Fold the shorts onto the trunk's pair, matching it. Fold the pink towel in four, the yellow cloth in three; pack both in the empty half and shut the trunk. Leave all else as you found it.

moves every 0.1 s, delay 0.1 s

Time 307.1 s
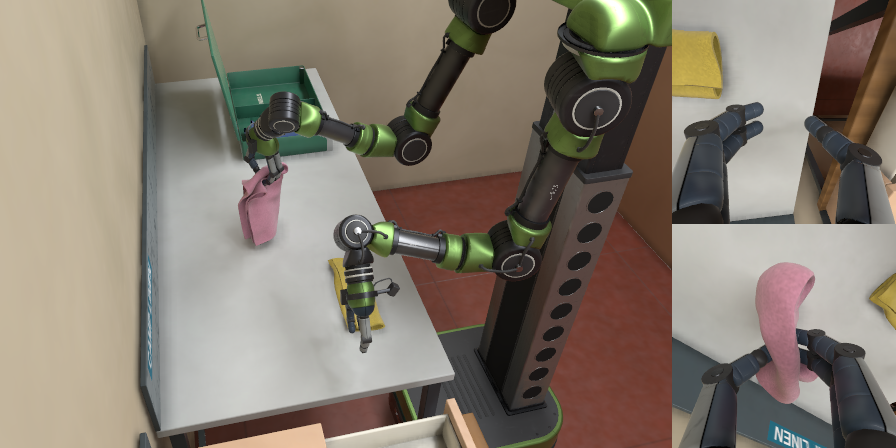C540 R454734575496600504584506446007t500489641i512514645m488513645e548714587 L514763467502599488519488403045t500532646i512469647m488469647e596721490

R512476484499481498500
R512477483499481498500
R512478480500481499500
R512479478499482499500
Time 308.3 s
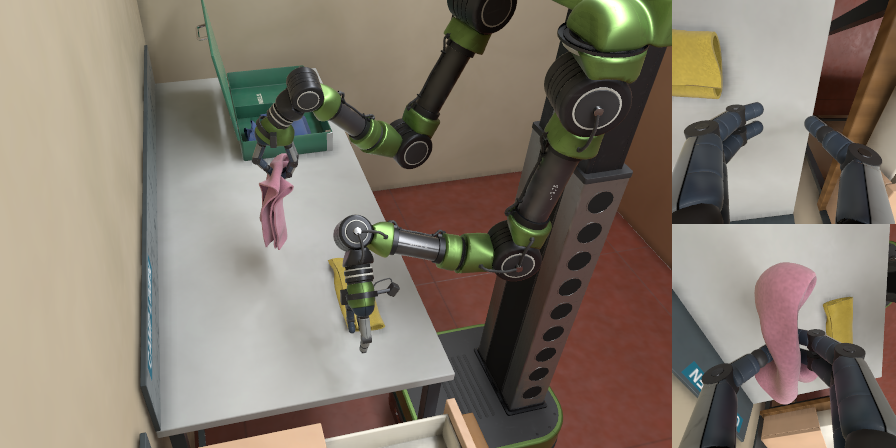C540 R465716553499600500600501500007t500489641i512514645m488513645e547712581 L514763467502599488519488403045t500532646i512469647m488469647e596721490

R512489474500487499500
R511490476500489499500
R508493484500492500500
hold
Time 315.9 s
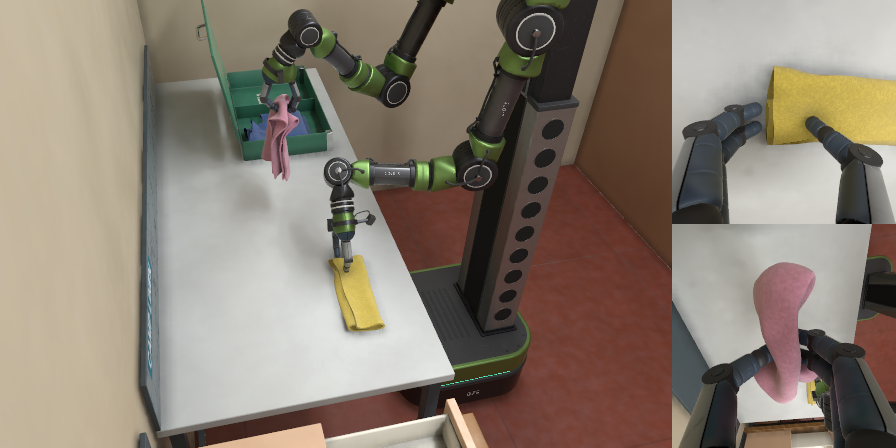C540 R464711620500600499598500518007t500489641i512514645m488513645e539711655 L507782547502600492520492402048t500533646i512468647m488468647e589720569

hold
L502502500t500501500
hold
Lt500501500
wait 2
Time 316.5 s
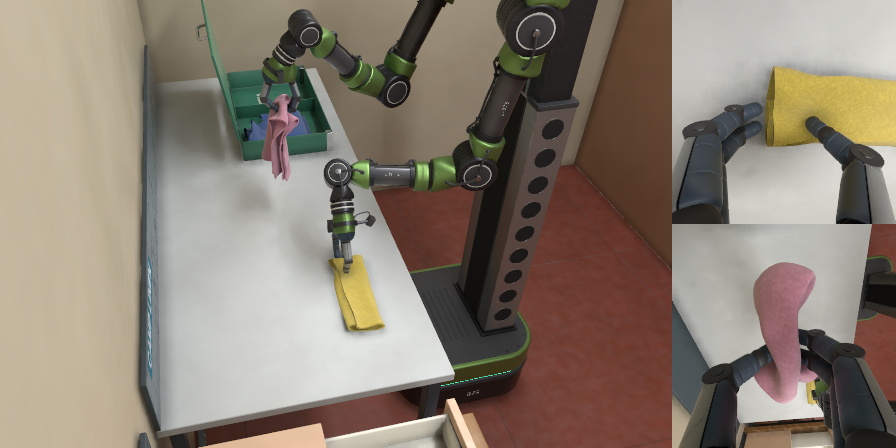C540 R464711620500600499598500518007t500489641i512514645m488513645e539711655 L507782547502600491520491402047t500532645i512468647m488468647e588720569

hold
L501502500500500500500t500502501
L501503500498500500500
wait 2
L502502500499500499500t500498500i500502500m500502500
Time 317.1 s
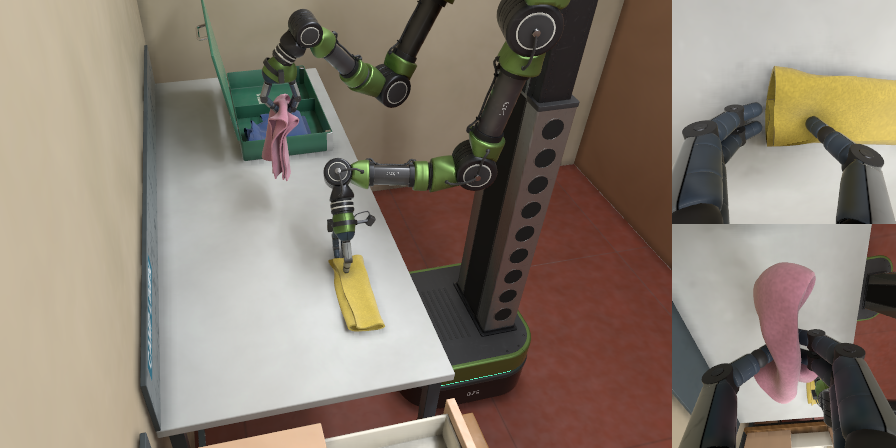C540 R464711620500600499598500518007t500489641i512514645m488513645e539711655 L507782547502599489520489403048t500533645i512468647m488468647e588720569

L502502499t500494499i500505499m500505499
L502503498498500499500t500487497i500510498m500510498
L502502498t500478493i500516496m500517496
L502502499498500500500t500469488i500524493m500524493
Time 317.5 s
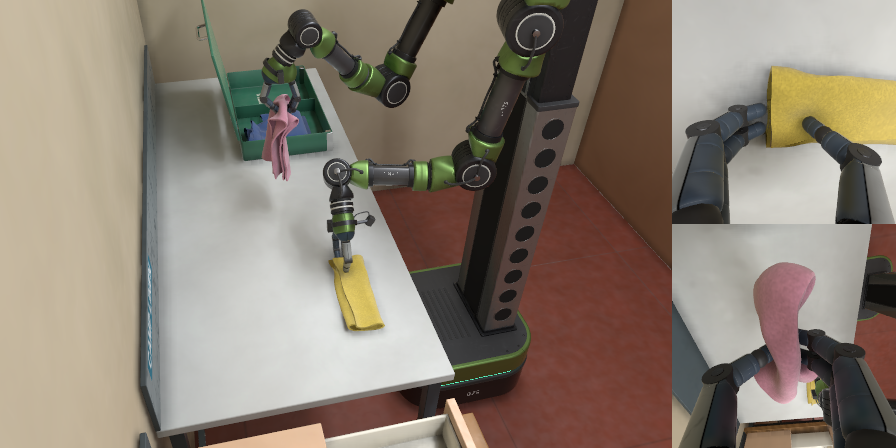C540 R464711620500600499598500518007t500489641i512514645m488513645e539711655 L507783546503599488520487403035t500526644i512474645m488474645e588720569

L502501499t500476490i500519494
L502501499498500500500t500488497i500512498m500511498
L501501498t500497501i500505500m500505500
L501502498498500500500t500498501i500504500m500503500
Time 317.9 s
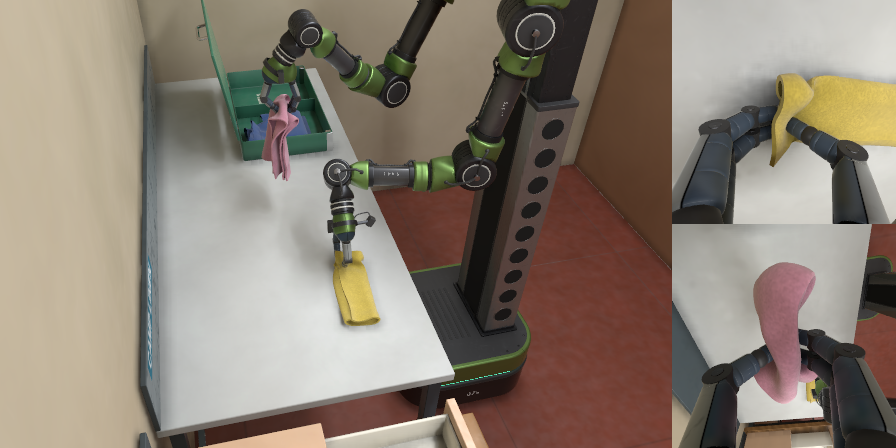C540 R464711620500600499598500518007t500489641i512514645m488513645e539711655 L507783546503599486520486403006t500510639i512486643m488487643e588720569

L501502498498500499500t500504503i500499501m500499501
L502502498498500499500t500508504i500496502m500495502
L502502498498500499500t500510505i500495502m500494502
L502502497t500506503i500499501m500498501
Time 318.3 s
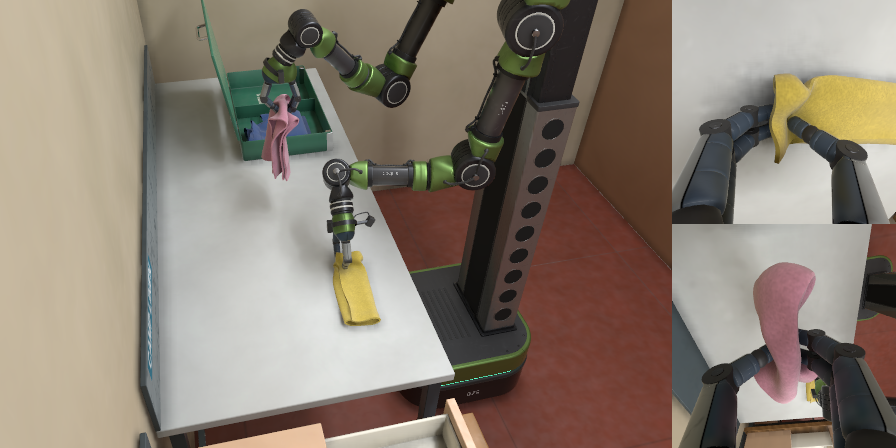C540 R464711620500600499598500518007t500489641i512514645m488513645e539711655 L507783545503599484520484403011t500512642i512484645m488485645e587720569

L502502497498500500500t500500501i500502500m500503500
Lt500492497i500508498m500508498
L502502497498500500500t500484493i500514495m500515495
Lt500476487i500520491m500520491
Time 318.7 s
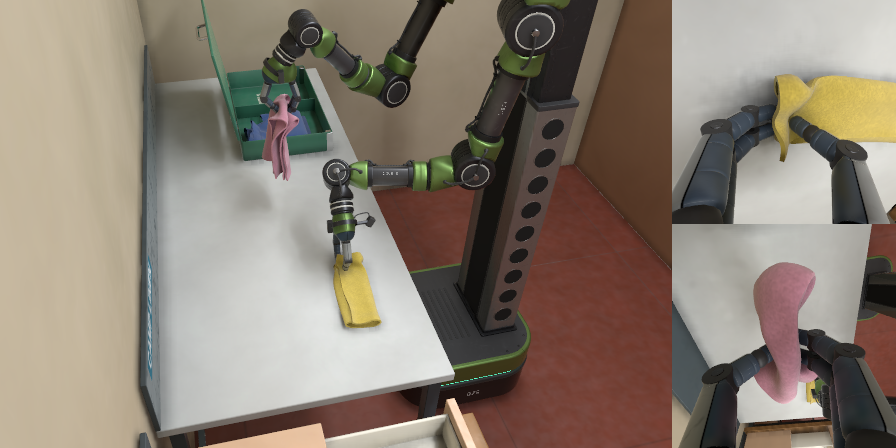C540 R464711620500600499598500518007t500489641i512514645m488513645e539711655 L507783544504598481520481404011t500513643i512486645m488486645e587720569

L502501498499500499500t500479489i500518492
Lt500477488i500519492m500518492
L502502498499500500500t500478488i500519492m500518492
Lt500477487
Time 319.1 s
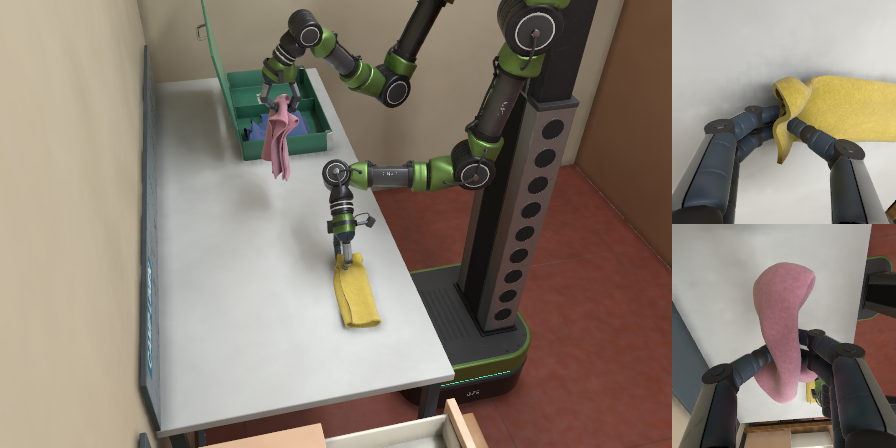C540 R464711620500600499598500518007t500489641i512514645m488513645e539711655 L507783544504598480519480404004t500510641i512489644m488490644e587720569

Li500519491m500519491
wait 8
L501503499
hold
L501502499
hold
hold
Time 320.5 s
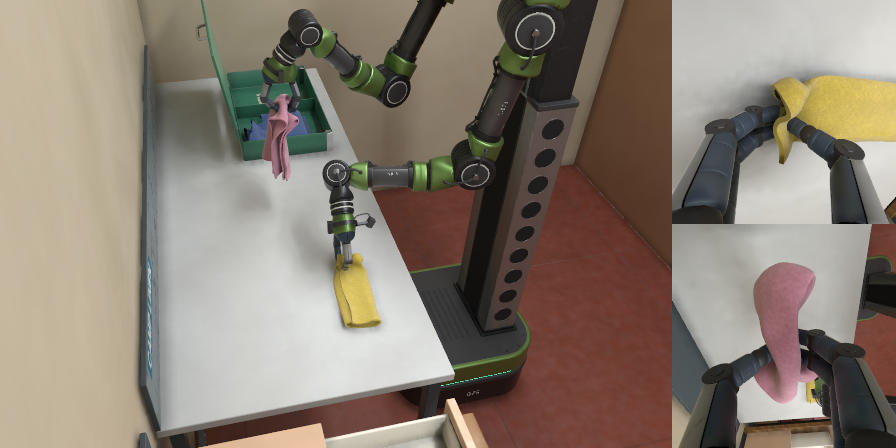C540 R464711620500600499598500518007t500489641i512514645m488513645e539711655 L507783543504598480519479404004t500510641i512489644m488490644e587720569

L502499498501501500500
L502495498501502500500
L502491497502502500500
L502488497502502500500i500519491
L502486497502502500500
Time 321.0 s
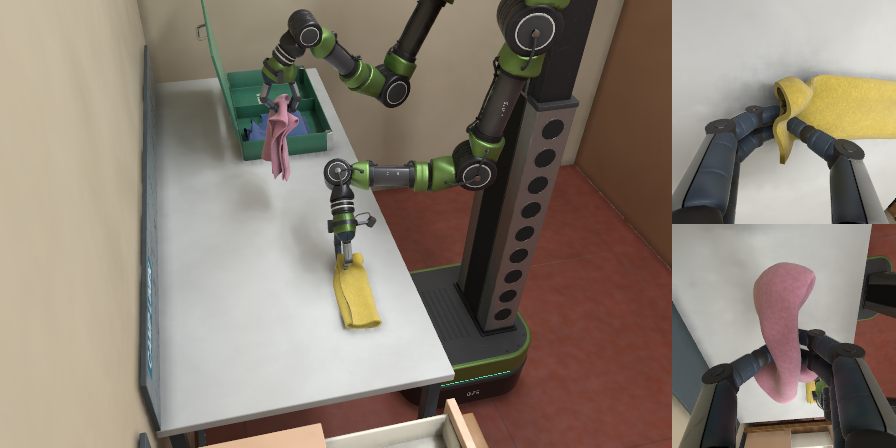C540 R464711620500600499598500518007t500489641i512514645m488513645e539711655 L508781543504598481518481403003t500510641i512489644m488490644e588720569

L501484498501503500500
L501483498501503501500
L501482497502503501500
L501481496502503500500
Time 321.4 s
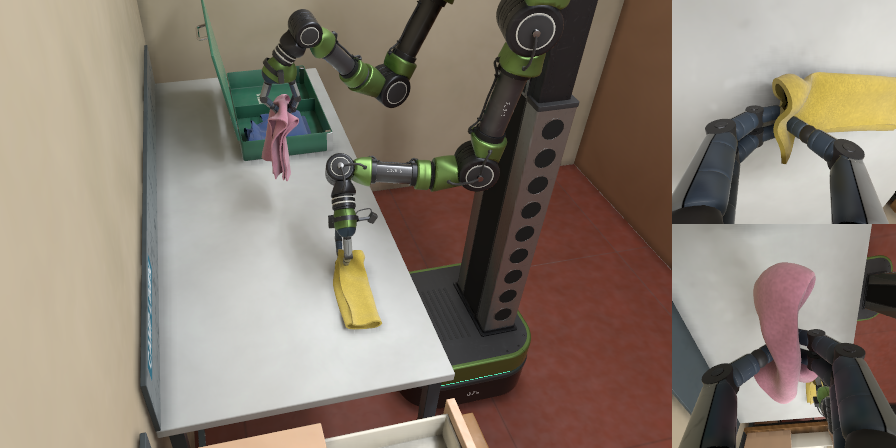C540 R464711620500600499598500518007t500489641i512514645m488513645e539711655 L508776542503598483515483403003t500510641i512490644m488490644e590721569

L501480496502504500500
L501478495502507500500
L502477494502509500500
L501475493502512500500
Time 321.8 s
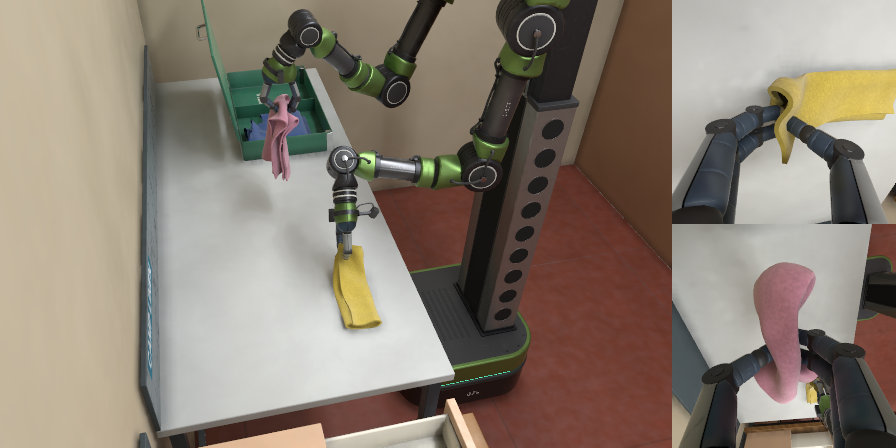C540 R464711620500600499598500518007t500489641i512514645m488513645e539711655 L508769540502599486509485401003t500510641i512490644m488490644e591721568

L501473492503513500500
L500472492503513500500i500519491
L500471492503513500500
L500471494502513500500
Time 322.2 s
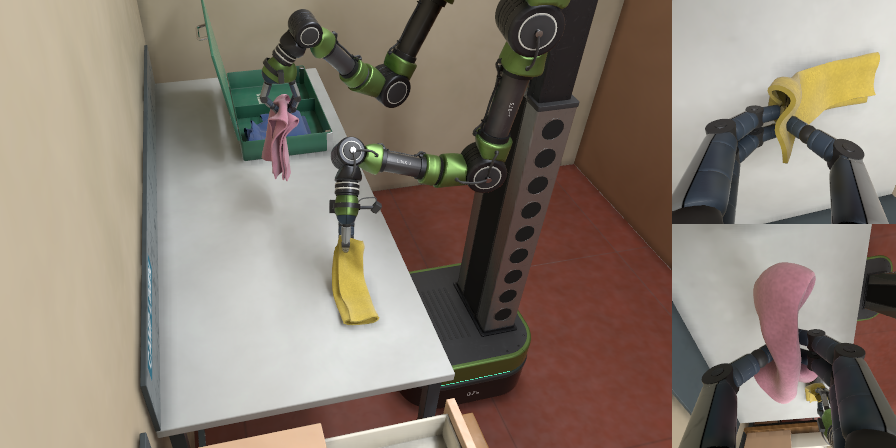C540 R464711620500600499598500518007t500489641i512514645m488513645e539711655 L508762538500599488496488401003t500509641i512490644m488490644e594721568

L499471495502514500500
L498471497502516500500
L497470498503517499500
L497470499503518499500
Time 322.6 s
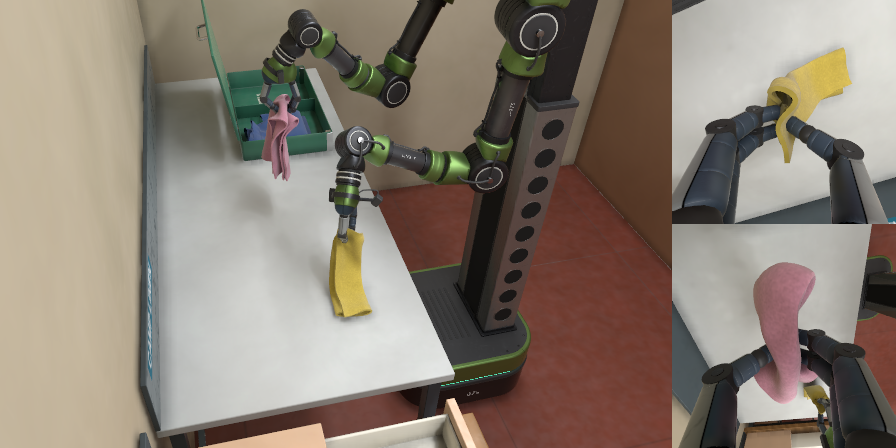C540 R464711620500600499598500518007t500489641i512514645m488513645e539711655 L507751536499600492478492403002t500509641i512489644m488490644e594721568

L496470499502518499500
L496470499502518499500
L495470499502518499500
L495470499503518499500
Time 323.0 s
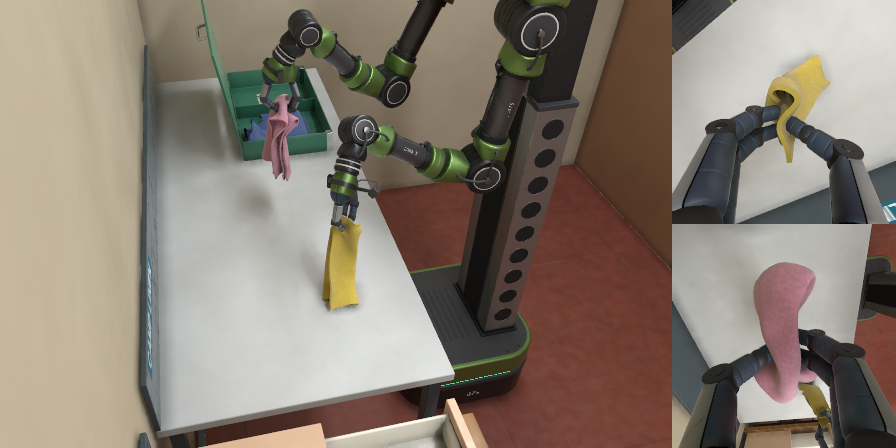C540 R464711620500600499598500518007t500489641i512514645m488513645e539711655 L506742536499600495460495408002t500509641i512489644m488491644e592721567

L496470499502518500500
L496470499502517500500
L495471499502517500500t500478487
L494472500502515499500
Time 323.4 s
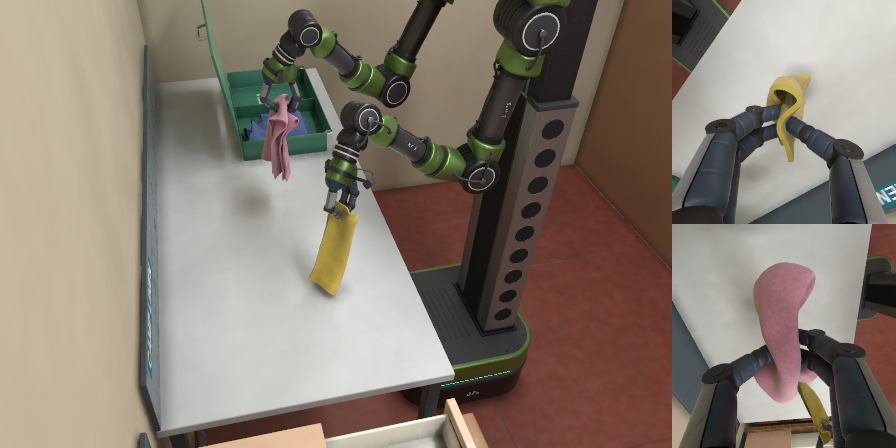C540 R464711620500600499598500518007t500489641i512514645m488513645e539711655 L504732535499600498442497419002t500509641i512489644m488491644e588720566

L494472503501514499500
L493473506500513499500
L493473508500513500500
L492475510501513500500
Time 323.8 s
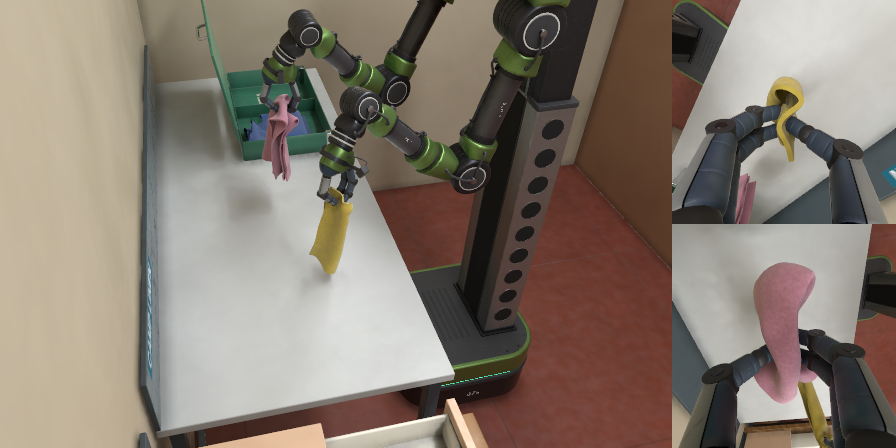C540 R464711620500600500598500518007t500489641i512514645m488513645e539711655 L501722536500600499428499431002t500509641i512489644m488491644e582719564

L492475512501512500500
L491476513501511500500
L492477513500511500500i500520491
L492478513500510500500
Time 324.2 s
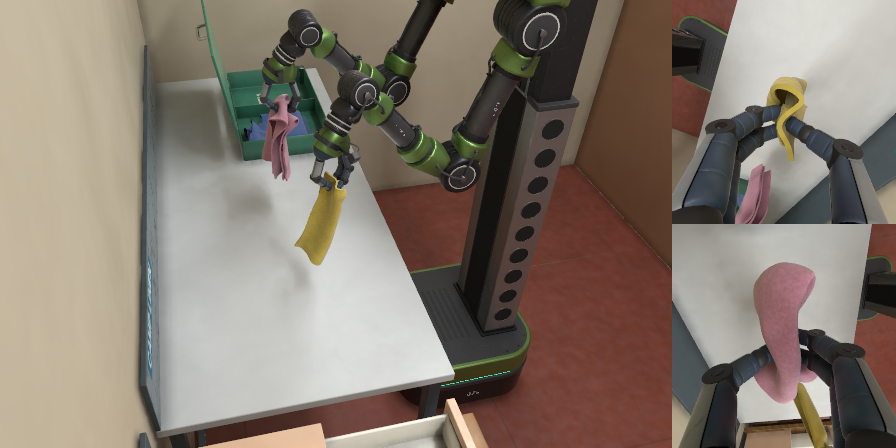C540 R464711620500600500598500518007t500489641i512514645m488513645e540711655 L498714540500600500419500442001t500509641i512489644m488491644e575717563

L492480513500510500500
L492481513501509500500t500478487m500518491
L493483512501508499500i500520490
L496488508500505500500
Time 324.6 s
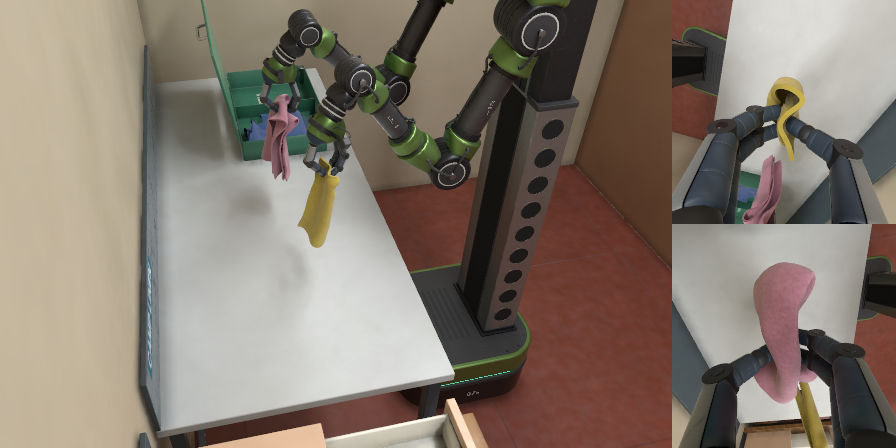C540 R464711620500600500598500518007t500489641i512514645m488513645e540711655 L495708544500600500413500450001t500509641i512490645m488491644e569715563

L499493505500503500500
hold
L501499501
hold
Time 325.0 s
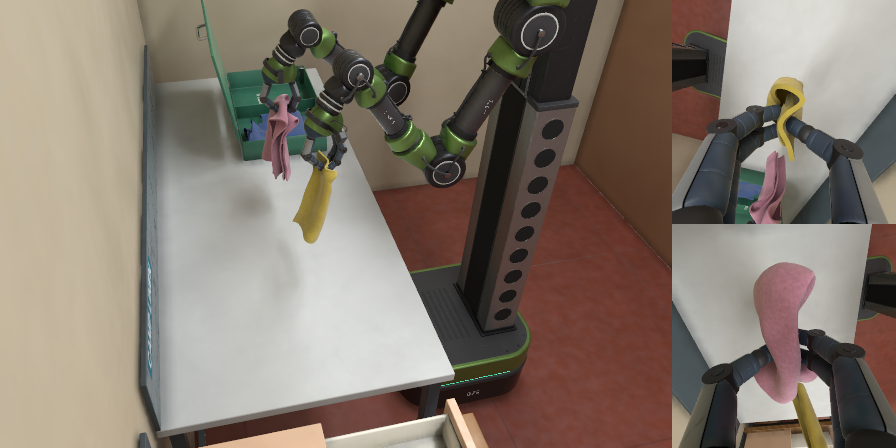C540 R464711620500600499598500518007t500489641i512514645m488513645e540711655 L494705546500600500411500454001t500509641i512490645m488491643e566714563

hold
hold
hold
hold
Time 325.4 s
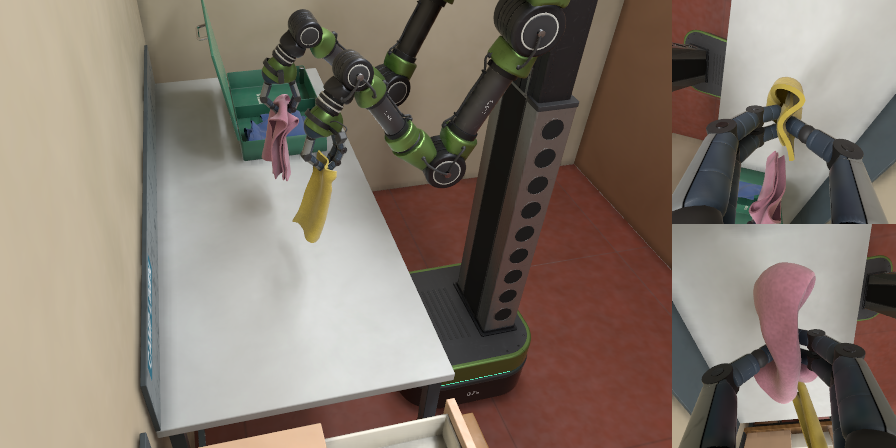C540 R464711620500600499598500518007t500489641i512514645m488513645e540711655 L494705546500600501411500454001t500509641i512490645m488491643e566714563

hold
hold
hold
hold
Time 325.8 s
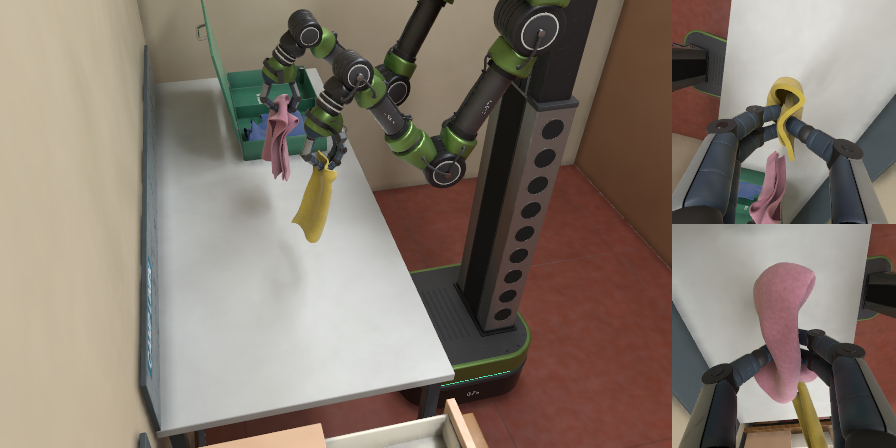C540 R464711620500600499598500518007t500489641i512514645m488513645e540711655 L494705546500600501411500454001t500509641i512490645m488491643e566714563

hold
hold
hold
hold
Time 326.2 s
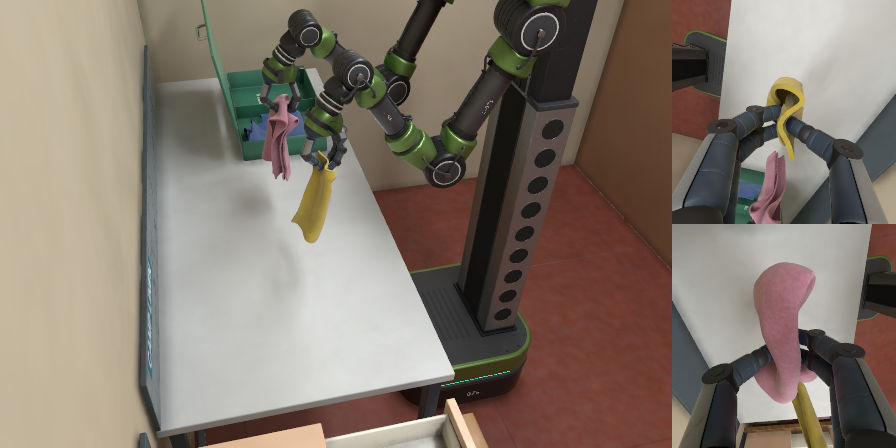C540 R464711620500600499598500518007t500489641i512514645m488513645e540711655 L494705546500600501411500454001t500509641i512490645m488491643e566714563

hold
hold
hold
hold
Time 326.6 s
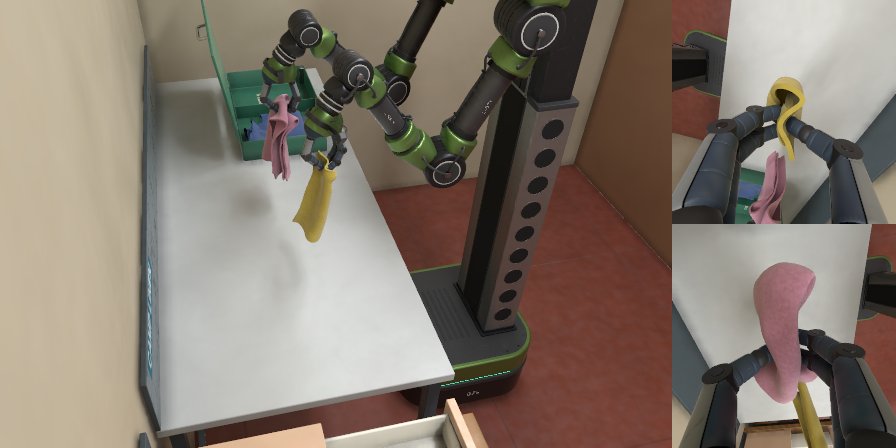C540 R464711620500600499598500518007t500489641i512514645m488513645e540711655 L494705546500600501411500454001t500509641i512490645m488491643e566714563

hold
hold
hold
hold
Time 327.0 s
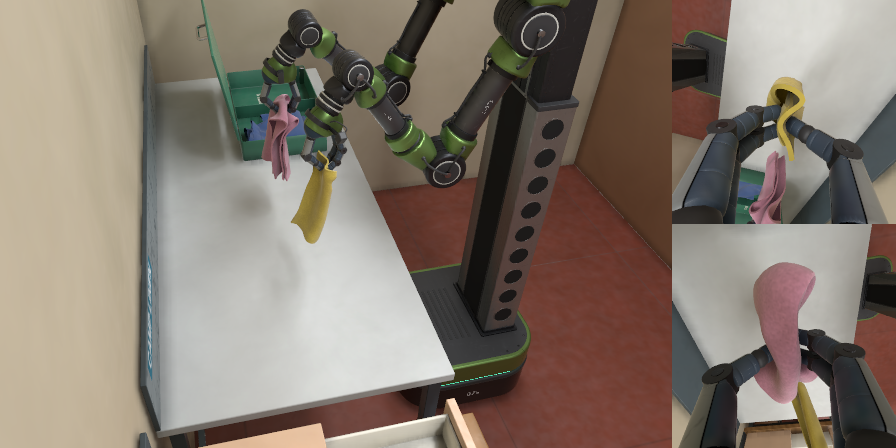C540 R464711620500600499598500518007t500489641i512514645m488513645e540711655 L494705546500600501411500454001t500509641i512490645m488491643e566714563

hold
hold
hold
hold
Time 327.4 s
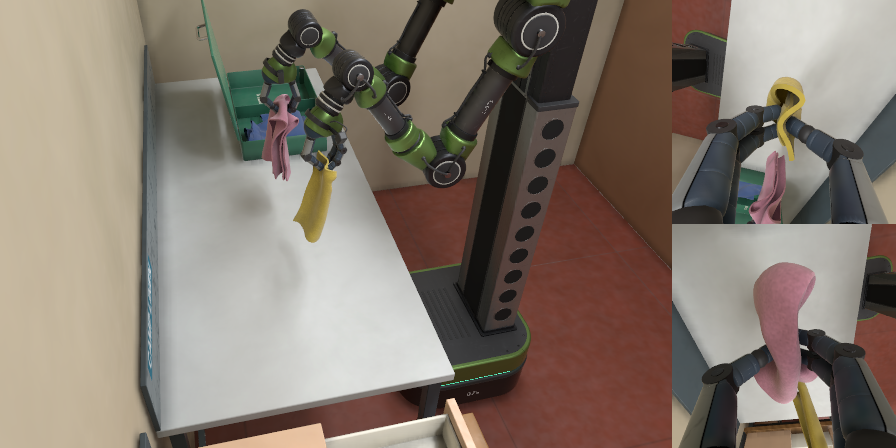C540 R464711620500600499598500518007t500489641i512514645m488513645e540711655 L494705546500600501411500454001t500509641i512490645m488491643e566714563

B500499500
B500495500
B500488500
B500480500
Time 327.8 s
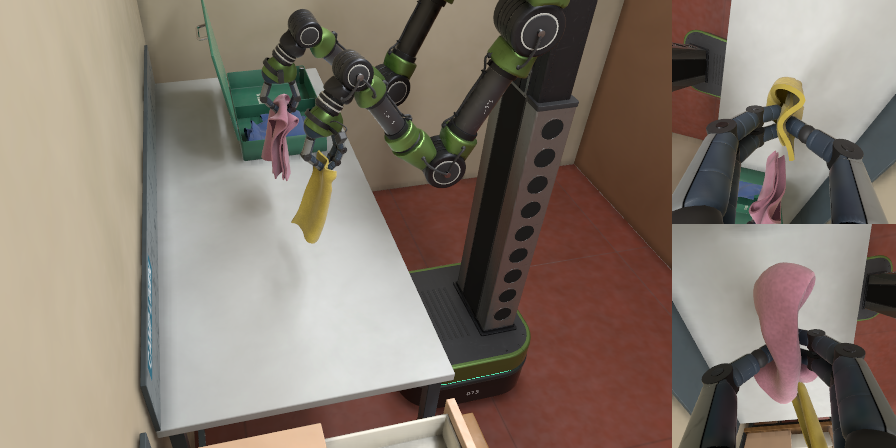C540 R464711620500600500598500518007t500489641i512514645m488513645e539711656 L494705546500600501411500454001t500509641i512490645m488491643e566714563

B500472500
B500465499
B500459499
B500453500
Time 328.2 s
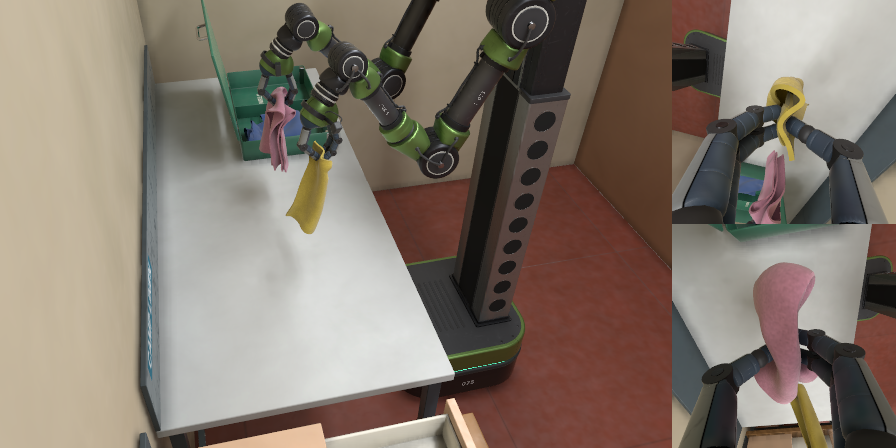C540 R461711633500600500598500518007t500489641i512514645m488513645e537711666 L491705559500600501411500454001t500509641i512490645m488491643e563714574

B500448500
B500442500
B500438499
B500433499
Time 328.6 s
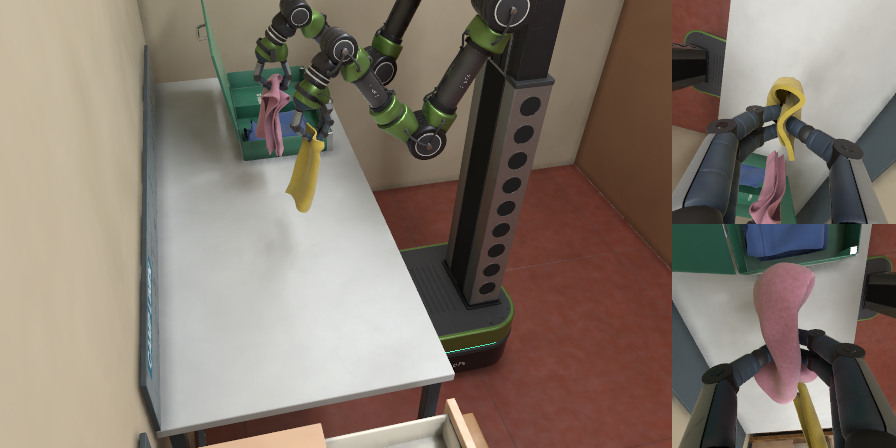C540 R456711654500600500598500518007t500489641i512514645m488513645e532711687 L486705580500600501411500454001t500509641i512490645m488491643e559714594

B499430499
B499428500
B500427500
B500425499
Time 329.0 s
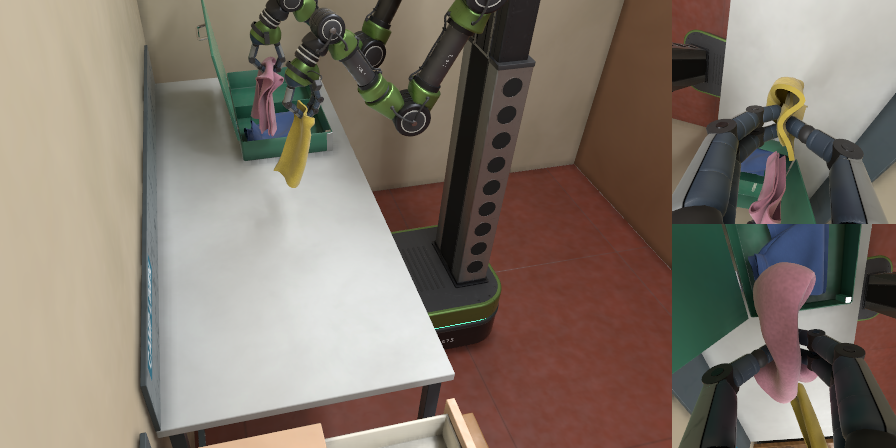C540 R449711683500600499598500518007t500489641i512514645m488513645e526711714 L479705609500600500411500455001t500509641i512490645m488491643e552714622

B500425499
B500425499
B500427500
B500429500
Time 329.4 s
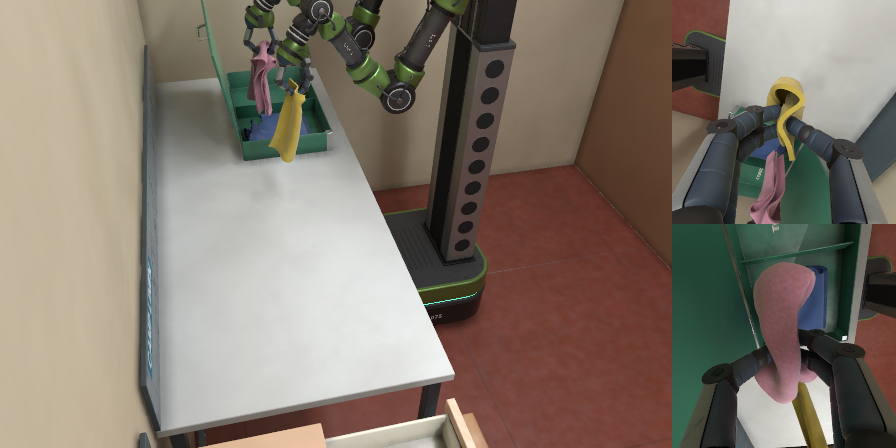C540 R442711713500600499598500518007t500489641i512514645m488513645e519711744 L471705639500600501411500455001t500509641i512490645m488491643e545714652

B500432499
B500435499
B499440500
B499445500
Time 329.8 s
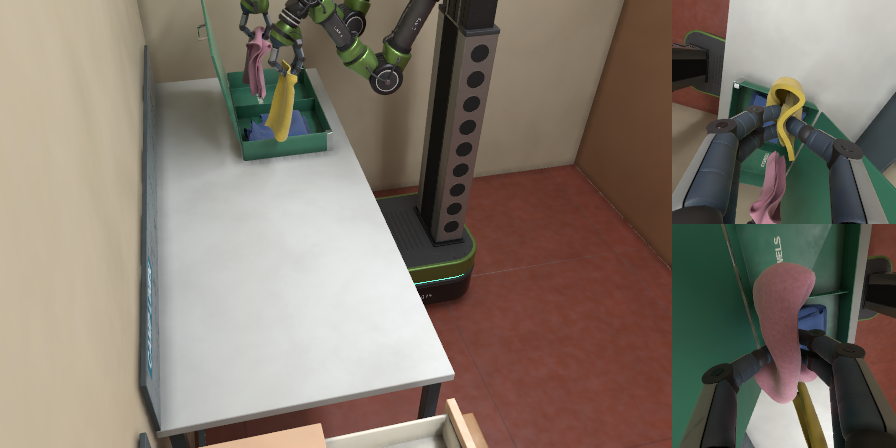C540 R436711738500600499598500517007t500489641i512514645m488513645e512711772 L466705663500600500411500455001t500509641i512490645m488491643e538714680

B500450499
B500455499
B500462500
B500469500
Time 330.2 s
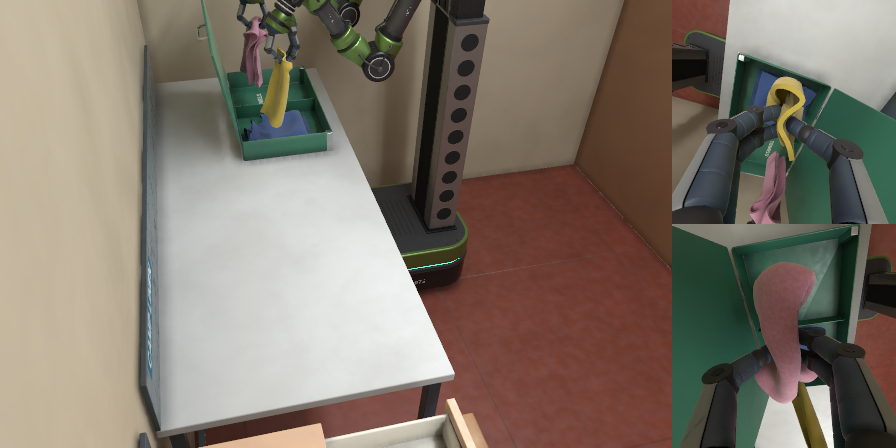C540 R431711761500600499598500517007t500489641i512514645m488513645e508711793 L461705686500600500411500455001t500509641i512490645m488491643e534714700

B500476500
B500483500
B500491500
hold
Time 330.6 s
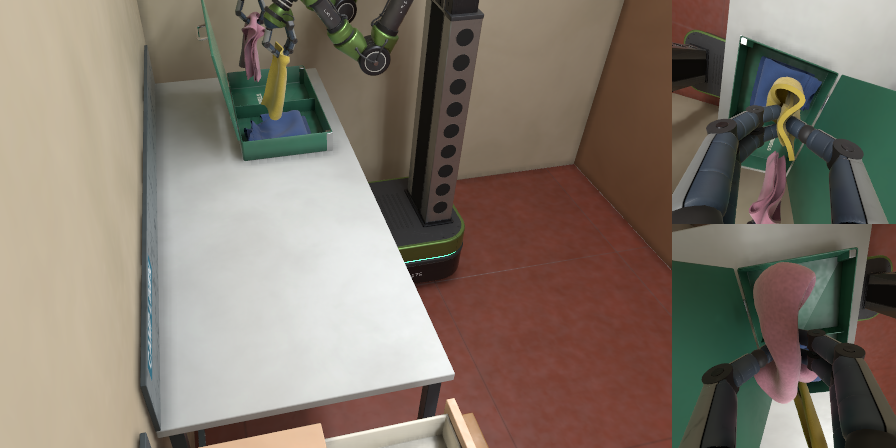C540 R429711770500600499598500517007t500489641i512514645m488513645e505711803 L458705695500600500411500455001t500509641i512490645m488491643e531714711

hold
hold
hold
hold
